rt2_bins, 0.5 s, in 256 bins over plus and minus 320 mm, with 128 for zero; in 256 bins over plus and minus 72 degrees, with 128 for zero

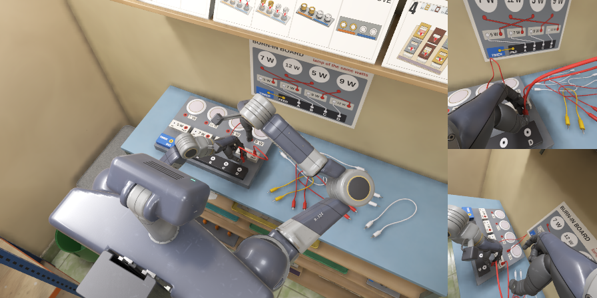R 454 16 333, -1 0 -100, 80 60 -1, 48, tips 15 4 123, 15 90 124, 6 44 75, -10 40 66, -21 39 59. L 467 53 108, 3 -56 -83, -100 3 -5, 5, tips 15 -35 125, 25 -55 126, 6 -55 125, -10 -43 56, -22 -42 51. Base. Camera -107 -304 1202, 44 33 -83, 48 -87 -9

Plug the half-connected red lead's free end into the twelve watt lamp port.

0 128 127 128 128 128 128 128 128 128 128 128 128 128 128 128 128 128 128 128 128 128 128 128 142 131 132 127 123 255 129 128 128 128 128 128 128 128 128 128 128 128 128 128 128 128 128 128
